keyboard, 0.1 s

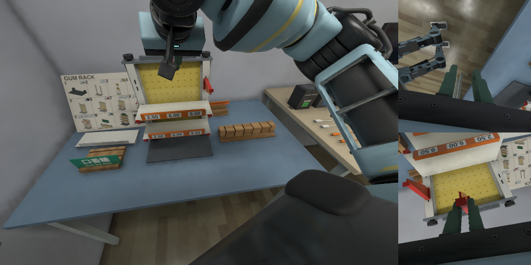R -70 109 372, -22 70 68, -97 -7 -23, 13. L -336 278 8, 23 97 3, -27 3 96, 28. Base. Head -29 43. Camera 520, 0 69 73, 100 0 0

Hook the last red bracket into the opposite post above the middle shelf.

R> a22 f7 e1 x13
